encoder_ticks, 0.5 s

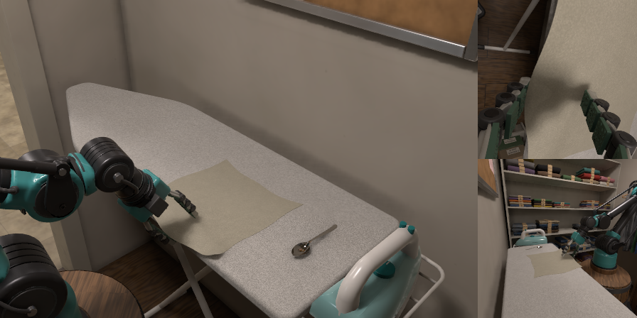R joints -39 -35 120 4 58 -97, 450 175 889, 37 38 -85, 60 60 53, 61. Camera 602 -586 1569, -3 83 -56, 100 4 0
1599,1653,3417,2090,2711,947,61

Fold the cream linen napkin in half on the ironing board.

1604,1590,3326,2093,2713,942,38
